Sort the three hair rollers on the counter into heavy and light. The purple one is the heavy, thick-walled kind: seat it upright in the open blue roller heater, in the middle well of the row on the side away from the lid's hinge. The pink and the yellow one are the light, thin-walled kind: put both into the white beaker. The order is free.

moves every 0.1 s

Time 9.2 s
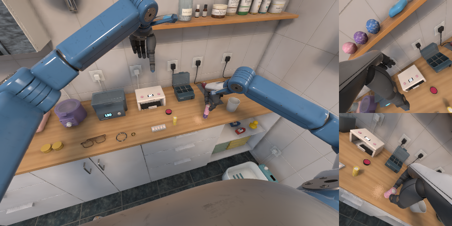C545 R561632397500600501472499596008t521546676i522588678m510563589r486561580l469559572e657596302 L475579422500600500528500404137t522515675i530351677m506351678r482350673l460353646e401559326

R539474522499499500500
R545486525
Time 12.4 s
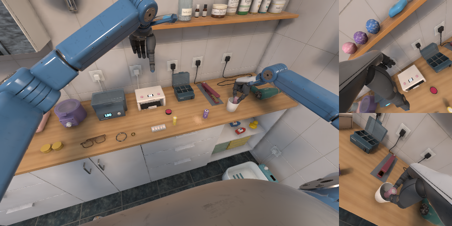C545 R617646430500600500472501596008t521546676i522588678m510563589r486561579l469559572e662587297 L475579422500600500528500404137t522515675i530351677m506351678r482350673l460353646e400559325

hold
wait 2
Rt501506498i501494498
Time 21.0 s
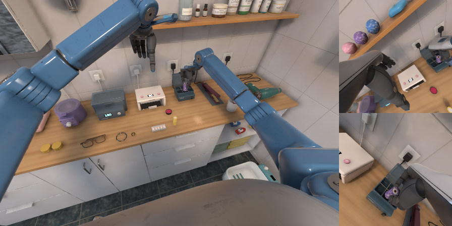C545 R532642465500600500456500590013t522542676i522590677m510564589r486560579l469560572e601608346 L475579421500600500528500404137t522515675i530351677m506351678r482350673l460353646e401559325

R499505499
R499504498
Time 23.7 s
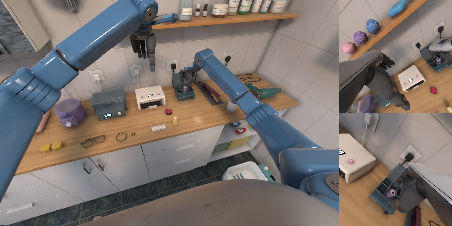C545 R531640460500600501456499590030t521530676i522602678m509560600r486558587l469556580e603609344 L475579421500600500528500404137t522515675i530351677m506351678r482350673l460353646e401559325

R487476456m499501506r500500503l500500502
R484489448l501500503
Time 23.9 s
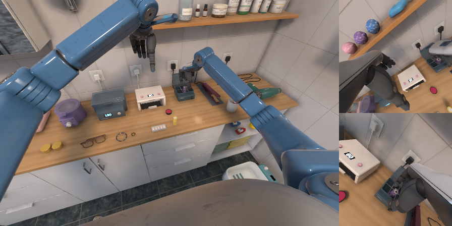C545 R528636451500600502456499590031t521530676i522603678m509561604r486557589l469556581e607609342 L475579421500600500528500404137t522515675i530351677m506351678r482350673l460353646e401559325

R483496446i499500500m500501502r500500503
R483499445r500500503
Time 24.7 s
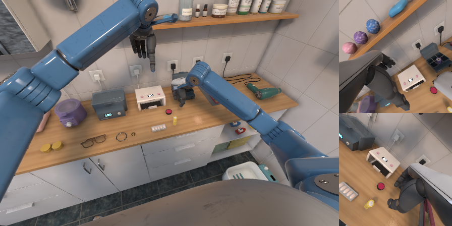C545 R514637408499600502456498590031t521530676i521604678m509561605r486557593l469556584e618618330 L475579422500600500528500404137t522515675i530351677m506351678r482350673l460353646e401559325

R486513453
R489516463
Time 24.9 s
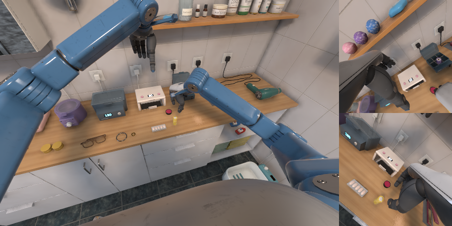C545 R512640399500600501456498590031t521530676i521604678m509561605r486557593l469556584e619620327 L475579422500600500528500404137t522515675i530351677m506351678r482350673l460353646e402559325

R492516474
R495511486
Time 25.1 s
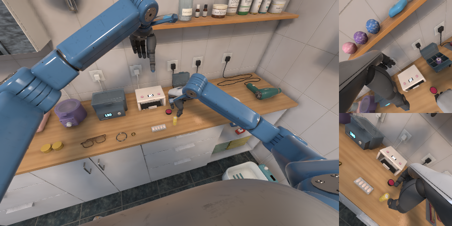C545 R511643395500600501456499590031t521530676i521604678m509561605r486557593l469556584e619623325 L475579422500600500528500404137t522515675i530351677m506351678r482350673l460353646e402559326

hold
R499501497
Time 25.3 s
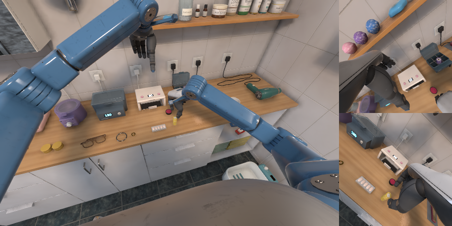C545 R510644394500600500456500590031t521530676i521604678m509561605r486557593l469556584e619623324 L475579422500600500528500404137t522515675i530351677m506351678r482350673l460353646e402559325

hold
hold
R500506498t500502500i500497500
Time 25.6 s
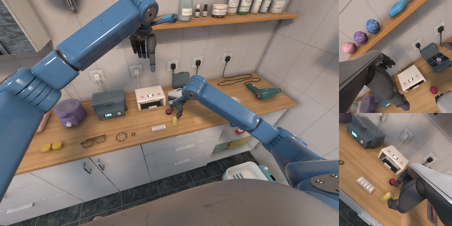C545 R510644394500600500456500590031t521530676i521604678m509561605r486557593l469556584e619623324 L475579422500600500528500404137t522515675i530351677m506351678r482350673l460353646e402559325

R501514498t500504500i500496500
R501522497i500496500
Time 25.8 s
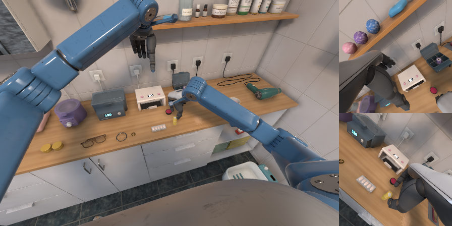C545 R511647394500600500456500590029t521531676i521602678m509561605r486557593l469556584e620624323 L475579422500600500528500404137t522515675i530351677m506351678r482350673l460353646e402559325

R500523498t500503500i500496500
R499520498t500503500i500496500
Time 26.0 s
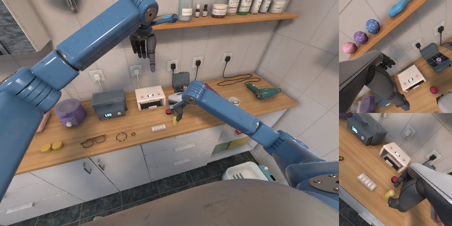C545 R511652394500600500456500590026t521533676i522600678m509561605r486557593l469556584e621626321 L475579422500600500528500404137t522515675i530351677m506351678r482350673l460353646e401559325

R499513499t500499500i499500500
R500506499t500503500i500496500m500500499r500500499l501500499
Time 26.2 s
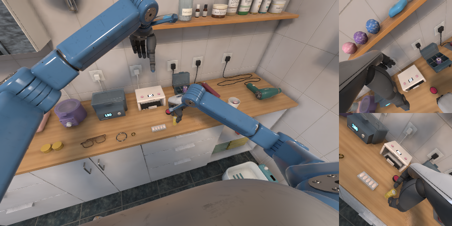C545 R511656394500600500456500590024t522535676i522599678m509561605r486557593l469556584e621627320 L475579422500600500528500404137t522515675i530351677m506351678r482350673l460353646e401559325

Rt500499500i500499500m500500501r500500501l501500500
hold
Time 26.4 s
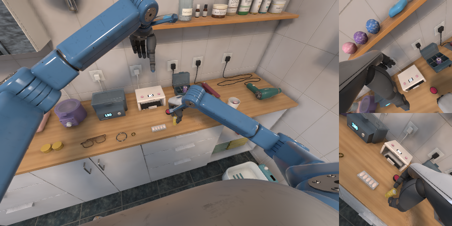C545 R511656394500600500456500590023t522535676i522597678m509561605r486557593l470556584e621627319 L475579422500600500528500404137t522515675i530351677m506351678r482350673l460353646e402559325

Rt500505500i500494499m500500499r499500499l500500499
R499499499t500501500i500498500m500501500r499500500l500500501
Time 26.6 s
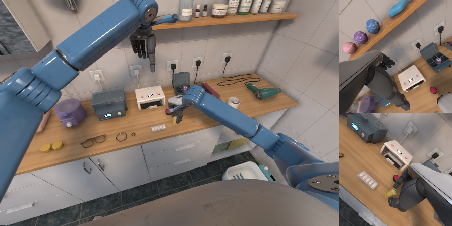C545 R511656394500600500456500590020t522537676i522595678m509561604r486557593l470556584e621627319 L475579422500600500528500404137t522515675i530351677m506351678r482350673l460353646e402559325

Rt500503500i500496500
Rt500505500i500495500r500500501
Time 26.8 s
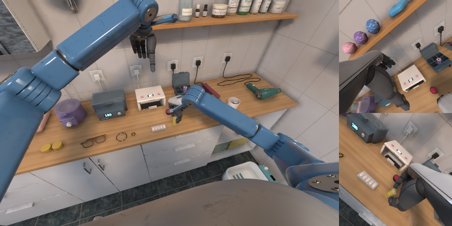C545 R511656394500600500456500590019t522537676i522594678m509562605r486557594l470556585e621627319 L475579422500600500528500404137t522515675i530351677m506351678r482350673l460353646e402559325

Rt500509500i500491500
Rt500510500i501489500
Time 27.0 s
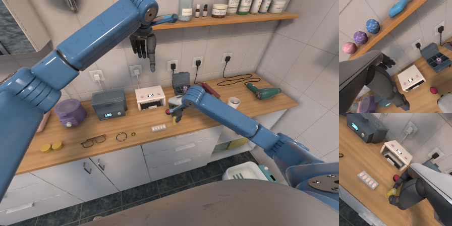C545 R511656394500600500456500590010t522543676i522588678m509562605r486557594l470556585e621627319 L475579422500600500528500404137t522515675i530351677m506351678r482350673l460353646e402559325

Rt500509500i500496500
Rt500499500i500498499
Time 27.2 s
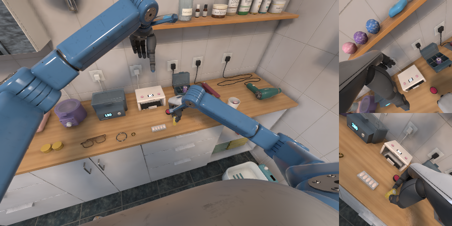C545 R511656394500600500456500590008t522545677i522588679m509562605r486557594l470556585e621627320 L475579422500600500528500404137t522515675i530351677m506351678r482350673l460353646e402559325

Rt500504498i500494497m500500498r500500498l500500498
Rt501508497i502488496m500499495r500500496l501500496
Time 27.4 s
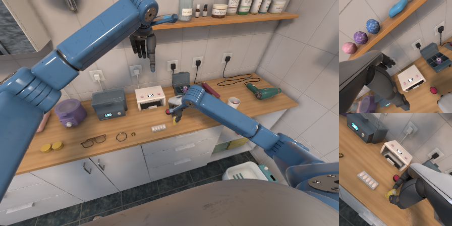C545 R511656394500600500456500590009t522544676i522586677m509562604r486557593l470556584e621627320 L475579422500600500528500404137t522515675i530351677m506351678r482350673l460353646e402559325

Rt501511497r500500496
Rt501512497i502490497m500500495r500500496l501501496
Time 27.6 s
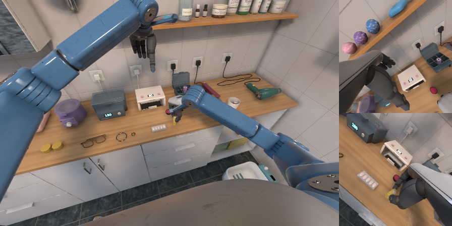C545 R511656394500600500456500590008t522544676i523585677m509562601r486557590l470556581e621627319 L475579422500600500528500404137t522515675i530351677m506351678r482350673l460353646e402559325

Rm500500495r500500496l501501496
Rr500501496
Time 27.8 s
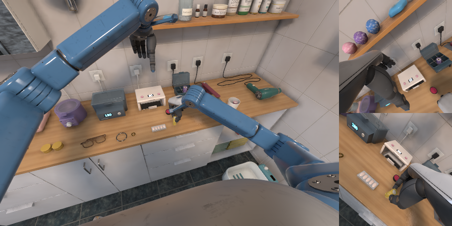C545 R511656394500600500456500590008t522545676i523585677m509562598r486557587l470557578e621627319 L475579422500600500528500404137t522515675i530351677m506351678r482350673l460353646e402559325

Rm500500496r500501496l500501497
Rm500500496r500501496l500501497
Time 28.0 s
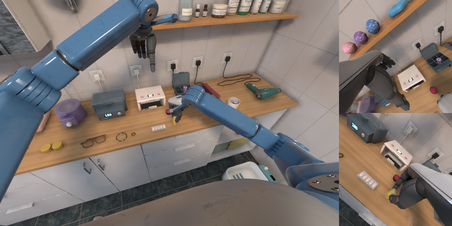C545 R511656394500600500456500590008t522545676i523585677m509562595r486557585l470558577e621627319 L475579422500600500528500404137t522515675i530351677m506351678r482350673l460353646e402559325

R499497498
R499490498m500500496r500501496l500501497
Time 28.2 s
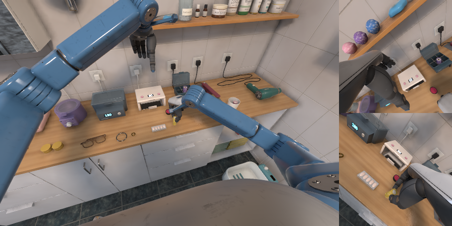C545 R511656394500600500456500590008t522545676i523585677m509562593r486558583l470558575e621627319 L475579422500600500528500404137t522515675i530351677m506351678r482350673l460353646e402559325

R500479499
R501463500m500501497r499502498l500501498
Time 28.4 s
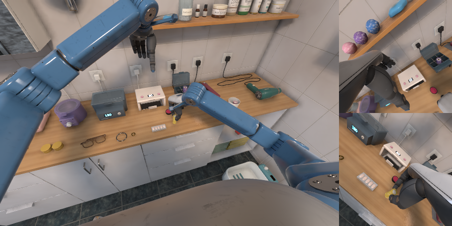C545 R511651394500600500456500590008t522545676i523585677m509562591r486558581l469559573e621626321 L475579422500600500528500404137t522515675i530351677m506351678r482350673l460353646e402559325

R503452500
R511447503m500501498r499502499
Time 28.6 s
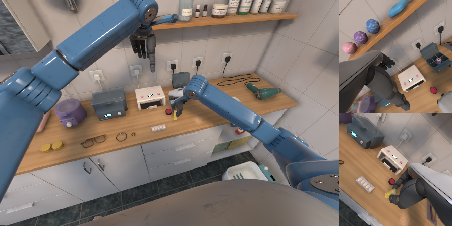C545 R512641394499600500456499590008t522545676i523585677m509563590r486559580l469559573e620623324 L475579422500600500528500404137t522515675i530351677m506351678r482350673l460353646e402559325

R522449507499500499500
R536460512
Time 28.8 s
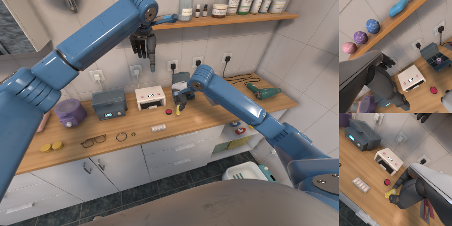C545 R517631396500600501456500590008t522545676i523585677m509564589r485560580l469559573e622619326 L475579422500600500528500404137t522515675i530351677m506351678r482350673l460353646e402559325

R546474515
R554488518e537476485
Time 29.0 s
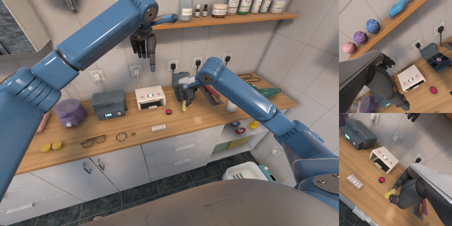C545 R527627399500600500456500590008t522545676i523585677m509564589r485560580l469559573e628614325 L475579422500600500528500404137t522515675i530351677m506351678r482350673l460353646e402559325

R556494518
R556498518
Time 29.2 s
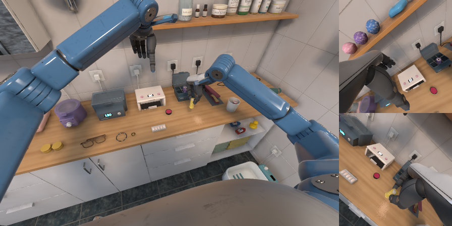C545 R538627403500600500456500590008t522545676i523585677m509564589r485560580l469559573e636608321 L475579422500600500528500404137t522515675i530351677m506351678r482350673l460353646e401559325

R555499517
R555499518
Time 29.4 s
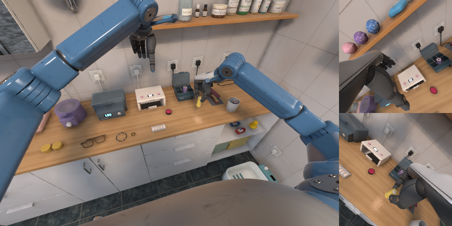C545 R550627407500600499455501590008t522545676i523585677m509564589r485560580l469559573e643604316 L475579422500600500528500404137t522515675i530351677m506351678r482350673l460353646e401559325

R555499517
R556499517
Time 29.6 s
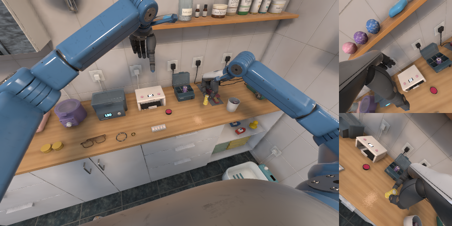C545 R561627411500600499456501590008t522545676i523585677m509564589r485560580l469559573e649599311 L475579422500600500528500404137t522515675i530351677m506351678r482350673l460353646e401559325

R556499517
R556498518
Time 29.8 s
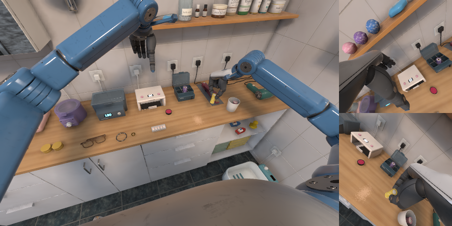C545 R572627415500600499456501590008t522545676i523585677m509564589r485560580l469559573e654595307 L475579422500600500528500404137t522515675i530351677m506351678r482350673l460353646e401559325

R555498518
R555499517
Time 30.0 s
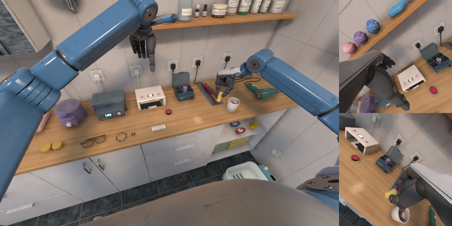C545 R584627419500600499455501590008t522545676i523585677m509564589r485560580l469559573e658590304 L475579422500600500528500404137t522515675i530351677m506351678r482350673l460353646e401559325

R555499517501501499500
R552499516
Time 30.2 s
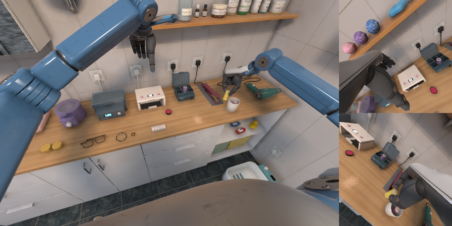C545 R595627423500600500456500590008t522545676i523585677m509564589r485560580l469559573e660587301 L475579422500600500528500404137t522515675i530351677m506351678r482350673l460353646e401559325

R547499514
R536500510
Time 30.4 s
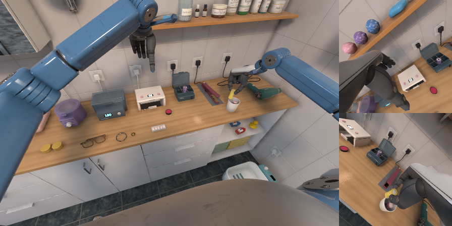C545 R604627426500600500456500590008t522545676i523585677m509564589r485560580l469559573e662584300 L475579422500600500528500404137t522515675i530351677m506351678r482350673l460353646e401559325

R524501506
R511500502
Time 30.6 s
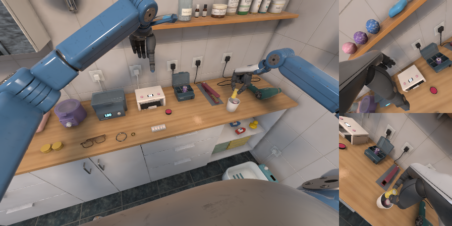C545 R608627427500600500456500590008t522545676i523585677m509564589r485560580l469559573e662583299 L475579422500600500528500404137t522515675i530351677m506351678r482350673l460353646e400559325

hold
hold
